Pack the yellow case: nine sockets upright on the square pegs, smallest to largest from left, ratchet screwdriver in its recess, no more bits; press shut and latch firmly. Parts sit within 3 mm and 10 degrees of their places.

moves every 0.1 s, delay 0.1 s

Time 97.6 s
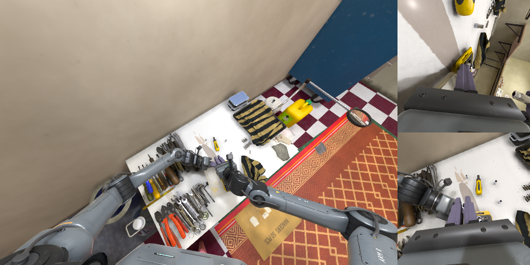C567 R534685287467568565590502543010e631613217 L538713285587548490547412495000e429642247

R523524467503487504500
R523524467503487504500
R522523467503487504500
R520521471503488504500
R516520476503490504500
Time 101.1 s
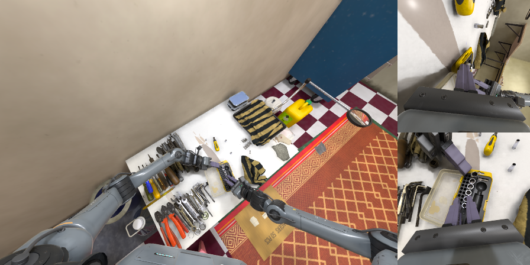C567 R549710265451571551572500570017e636609208 L538713285587548490547412495000e429642247

R502482523500504500500
R502491540500508500500e496501518
R501497549500510500500
R502499550500510500500
R503500549499510500500
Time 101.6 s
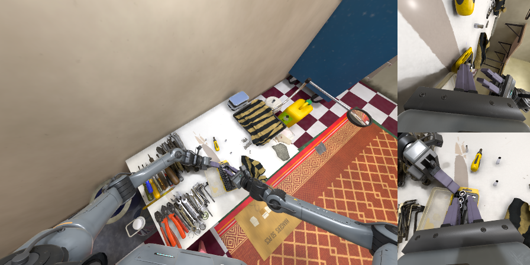C567 R550703284457570557580500560021e634609216 L538713285587548490547412495000e429642247

R503500549500510500500
R503500549500510499500
R503500549500510499500
R503500549500510500500
R503502547500509500500
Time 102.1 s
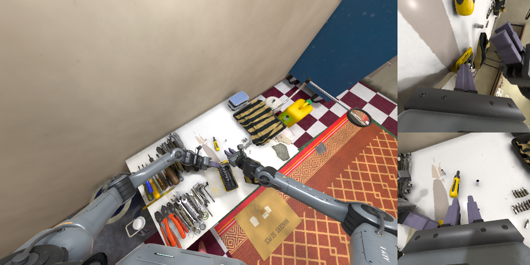C567 R552703312469571563590500544021e625614229 L538713285587548490547412495000e429642247

R502506543500508500500
R502511535500508500500
R501516519
R500520505
R500519498
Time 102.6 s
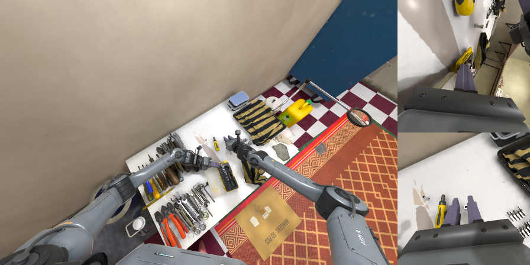C567 R553709330477571567594500533021e614620237 L538713285587548490547412495000e429642247

R500514497
R500508498
hold
hold
hold
